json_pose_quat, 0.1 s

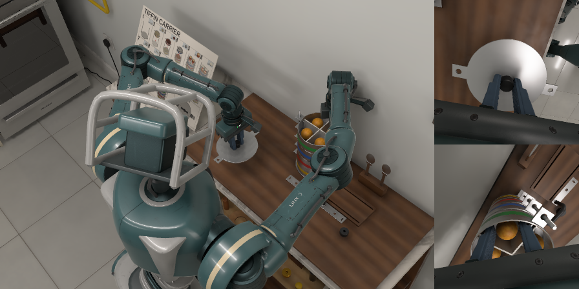R 604 -31 183, 0 0 -100, -70 -72 0, 39. L 396 184 129, 1 -1 -100, -100 3 -1, 21. Base. Camera -217 -587 1378, 36 51 -78, 74 -67 -10
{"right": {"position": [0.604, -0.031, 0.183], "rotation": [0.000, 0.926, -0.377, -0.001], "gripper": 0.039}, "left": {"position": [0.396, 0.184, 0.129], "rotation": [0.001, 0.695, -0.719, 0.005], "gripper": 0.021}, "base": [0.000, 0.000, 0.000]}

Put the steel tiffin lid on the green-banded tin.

{"right": {"position": [0.604, -0.031, 0.184]}, "left": {"position": [0.400, 0.181, 0.187], "rotation": [0.001, 0.698, -0.716, 0.005], "gripper": 0.000}}
